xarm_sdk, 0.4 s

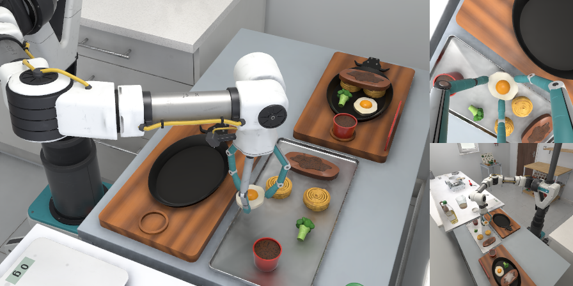R 643 -231 912, 1 0 -100, -3 100 0, 57, tips 0 -36 199, 32 18 199, -27 16 199. Base. Camera 857 -993 1763, -27 69 -67, 93 36 0
arm.set_servo_cartesian([643.3, -230.6, 911.5, 179.8, 0.5, -178.1])
arm.set_gripper_position(276)
arm.move_thumb(0.0, -35.8, 198.9)
arm.move_index(32.1, 18.0, 199.3)
arm.move_middle(-27.3, 16.2, 198.7)
base.move(0.0, 0.0, 0.0)

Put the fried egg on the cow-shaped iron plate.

arm.set_servo_cartesian([528.4, -219.4, 910.0, 179.9, 0.3, -178.8])
arm.set_gripper_position(200)
arm.move_thumb(0.0, -30.4, 198.2)
arm.move_index(26.2, 11.3, 198.2)
arm.move_middle(-25.2, 15.3, 198.9)
base.move(-0.1, 0.0, 0.0)
